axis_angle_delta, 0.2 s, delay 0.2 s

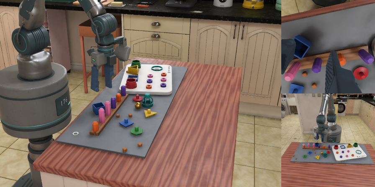R 436 -135 103, 0 1 -100, 53 85 1, 54. Base. Camera 858 -1307 669, -21 87 -44, 97 23 0

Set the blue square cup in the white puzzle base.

position: 0.0 -4.9 -2.3; rotation: -0.01 0.00 -1.00 16.1
base: 0.0 0.0 0.0
